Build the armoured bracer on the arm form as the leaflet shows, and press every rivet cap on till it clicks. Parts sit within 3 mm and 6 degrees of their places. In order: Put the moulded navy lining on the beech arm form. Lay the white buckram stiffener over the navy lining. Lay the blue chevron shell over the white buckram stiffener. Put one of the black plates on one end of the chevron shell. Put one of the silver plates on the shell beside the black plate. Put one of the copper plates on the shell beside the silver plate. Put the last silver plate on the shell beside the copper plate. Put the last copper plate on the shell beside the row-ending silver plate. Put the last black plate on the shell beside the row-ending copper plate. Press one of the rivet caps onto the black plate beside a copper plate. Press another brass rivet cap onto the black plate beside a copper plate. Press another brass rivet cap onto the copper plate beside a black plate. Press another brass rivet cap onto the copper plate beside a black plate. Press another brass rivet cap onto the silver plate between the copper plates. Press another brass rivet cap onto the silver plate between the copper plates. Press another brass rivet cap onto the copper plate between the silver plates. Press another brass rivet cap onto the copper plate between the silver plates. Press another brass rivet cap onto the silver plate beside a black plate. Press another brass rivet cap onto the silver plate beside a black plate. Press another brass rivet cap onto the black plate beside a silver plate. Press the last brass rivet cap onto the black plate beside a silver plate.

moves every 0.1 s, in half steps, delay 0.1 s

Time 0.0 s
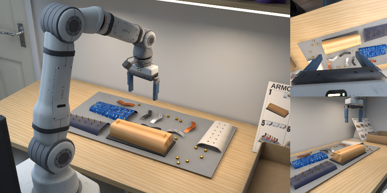C528 R501665557500600500420500559110e445574490

hold
R499510506500498500500
R501528514500494500500
R504558528500488500500
R504586538500484500500
R502604542500482500500
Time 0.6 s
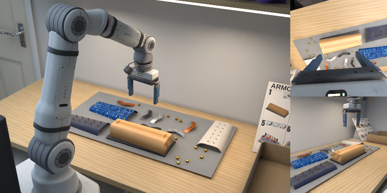C528 R502674561500600500416500554110e448575494

R503612539500484500500
R502600529500488500500
R501578520500490500500
R500550513
R499530506
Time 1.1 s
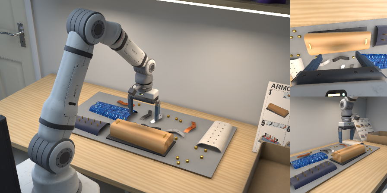C528 R502699569500600499410500544110e458583510

R501516502503498500500
hold
R500500500500500500500
hold
hold
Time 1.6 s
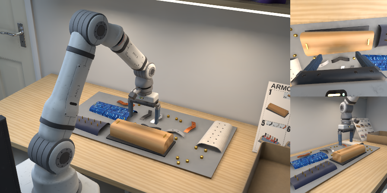C528 R502702570500600500410500543110e460584512

hold
R485498504500490500500
R467498510500476500500
R442498517500460500500
R423498525500446500500
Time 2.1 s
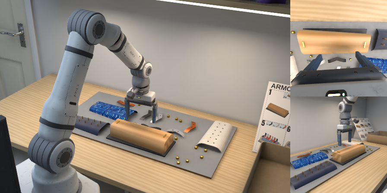C528 R498701571500600500405500532110e458584513

R401500533500430500500
R387502538500420500500
R383504539501418502500
R385506538501418502500
R386508537501420502500
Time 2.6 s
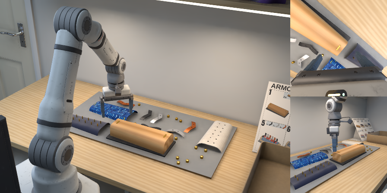C528 R470702580500600500406500466110e447582515

R389512537500422500500
R398520535500428500500
R411526529500436503500
R435530521500454503500
R458530515501470502500
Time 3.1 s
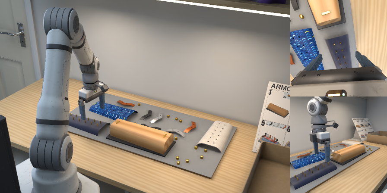C528 R444707589500600500446500416110e437584522

R478524507501484502500
R491518502
hold
R500504500500500500500
hold
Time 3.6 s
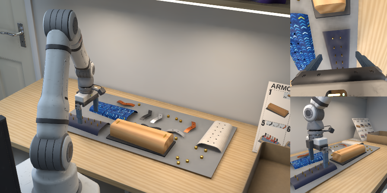C528 R440712591500600500455500411110e435587526

hold
R500498500
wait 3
R500520500
R500542500
R501552502500498500500
R501546502
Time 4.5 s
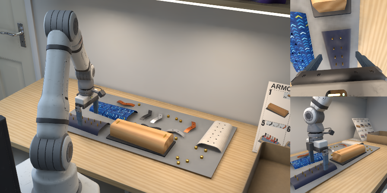C528 R440716591500600500455500411110e435589529

R502532499
R499520498
R499510498
hold
R500502500500500500476
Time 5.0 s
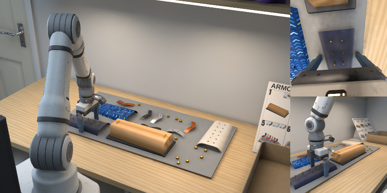C528 R440723591500600500456500410110e435592534

hold
hold
hold
hold
hold
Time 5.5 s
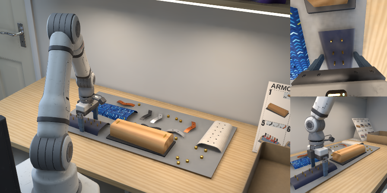C528 R440723591500600500456500410097e435592534

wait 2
R500484500
R504462499
R517434492
R533418484
R562428472
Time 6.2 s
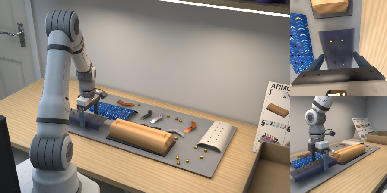C528 R442714590500600501456501410097e435588529

R586448460500500503500
R602472452
R611490448
R613498446500502500500
R615502445
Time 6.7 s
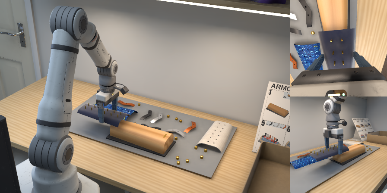C528 R467704578498600501456500410097e444582515

R615500445500500500500
R613500446500500500500
R610500449500500500500
R601504453500500500500
R577510465
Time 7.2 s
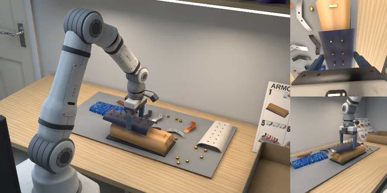C528 R496704564497600501455500411097e456582510

R553516476500500500500
R526518487
R508518497
hold
hold
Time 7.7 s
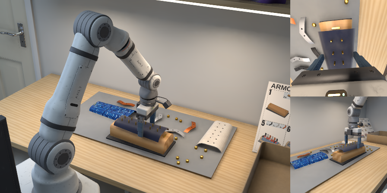C528 R505708559496600501455500411097e463584510

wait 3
R502502499
R502508499
R502510499
R502512499
R502510499
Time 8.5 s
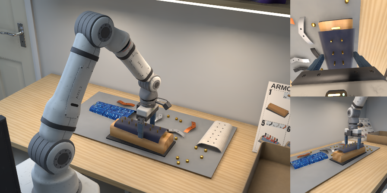C528 R506710559497600501455500411097e464585511

R500512500
R500510500
R500508500
R500504500
R500502500
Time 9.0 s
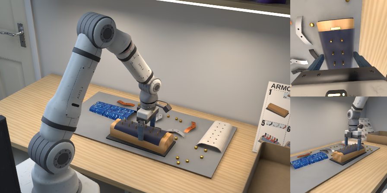C528 R506712559496600501456500410097e466586512

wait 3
R500502500500502500510
R500502500500502500509
hold
hold
R499490498
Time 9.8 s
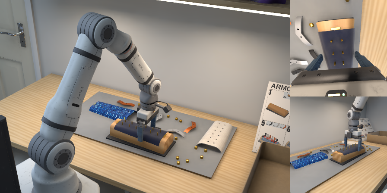C528 R506713559496600502455500411106e466586512

R500470500
R503446500
R507424502500502500500
R525426506499514498504
R559448510499534498500
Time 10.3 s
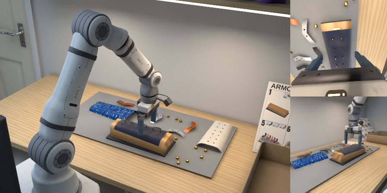C528 R506702559496600502454500411106e462583507

R594476515499554498500
R617494519500568500500
R629502521499574498500
R631506521499576498500
R629510521499576498500
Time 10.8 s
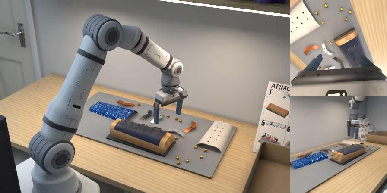C528 R531695563498600502418500443110e472588510

R626514520499574498500
R623518520499572498500
R620526520499570498500
R613536517499566498500
R602548516497560500500
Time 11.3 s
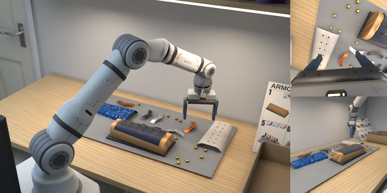C528 R564699568499600501400499508110e493607518

R582554514499548498500
R553556509499532498500
R527546505500518497500
R511534504
R504518502
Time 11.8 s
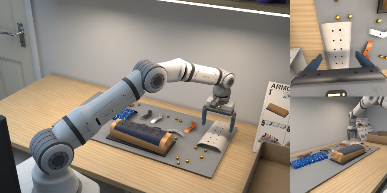C528 R582712571500600500410500545110e507629523

R500508500500500500500
hold
hold
hold
hold
R500514503
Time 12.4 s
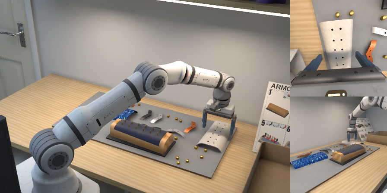C528 R583715571500600500411500545110e508631523

R500530503500498500500
R500538503
R500532500
R500522500
R500514500500500500479
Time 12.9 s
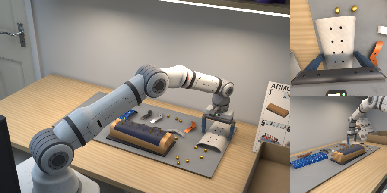C528 R583722572500600500410500544110e509634524

hold
hold
hold
hold
hold
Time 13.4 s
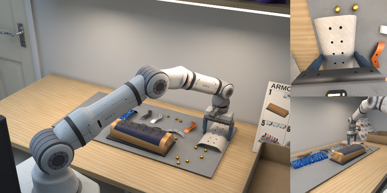C528 R583723572500600500410500544099e509635524

R500498500
R497482500
R492462499501496502500
R473438495502486499500
R452430494500474500500
R425432493500460500500
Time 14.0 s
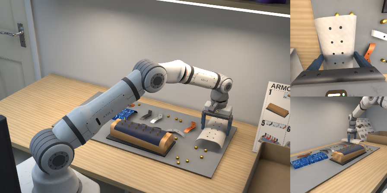C528 R579714571501600500408500538099e506629523

R407446489501450502500
R395460486501444502500
R386472485501438502500
R381484485501436502500
R378492484501434502500
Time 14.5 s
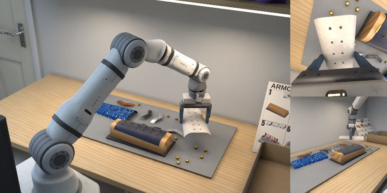C528 R553703568500600502401500489099e490604518

R376496486501434502500
R375498487501434502500
R375498487501432502500
R376498486501434502500
R386498485500440503500
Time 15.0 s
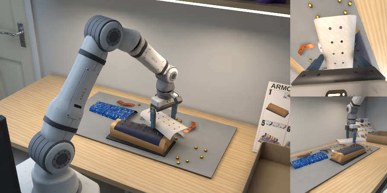C528 R520702565499600502425500433099e471588512

R400500487500446503500
R429508490501460502500
R455514495501474502500
R478518497
R492516499
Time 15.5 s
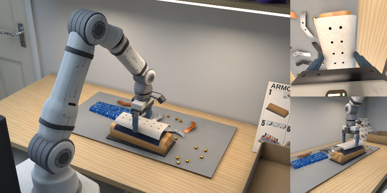C528 R500704562497600502455500411099e460582509

R500510500500500500500
R501502502
hold
hold
hold
R500502500
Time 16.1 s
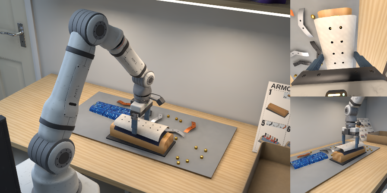C528 R499706562497600502455500411099e460583510

R500506500
R500510500499500498500
R502512499
R499512498
R499510498
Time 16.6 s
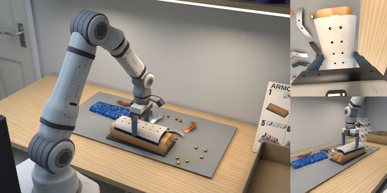C528 R500709562497600501455500411099e461584511

R500510500
R500512500
R502512499
R500510500
R500506500
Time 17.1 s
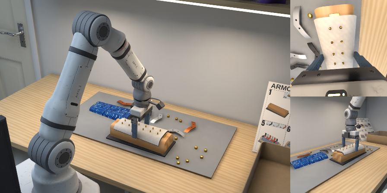C528 R500712562497600501455500411099e462585513

hold
hold
R500502500500500500510
R500502500500500500509
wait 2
R500490500
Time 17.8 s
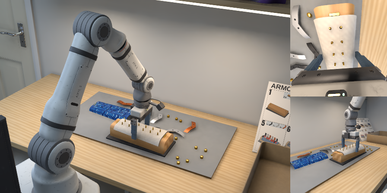C528 R500712562497600501456500410108e462585513

R500472500
R498448501
R495426507
R484424525
R467446549499502498500
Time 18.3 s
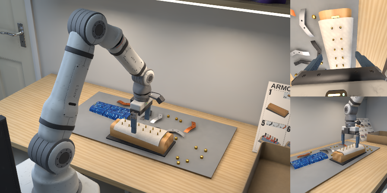C528 R499702563497600501456500410108e458582508

R451474574
R440492591
R434500601500502500500
R431506603
R433510602500502500500
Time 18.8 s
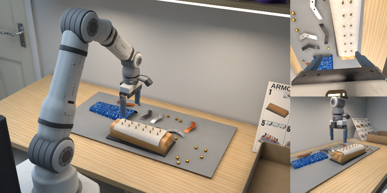C528 R486695582498600500454499411108e452583515

R434514598500504500500
R436520596502504499500
R438528592502502499500
R441536587
R450548578500502500500
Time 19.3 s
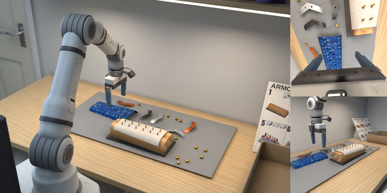C528 R469699609499600500452500412108e447593533

R460556562
R474556538
R488544517
R497528505502500499500
R498516501
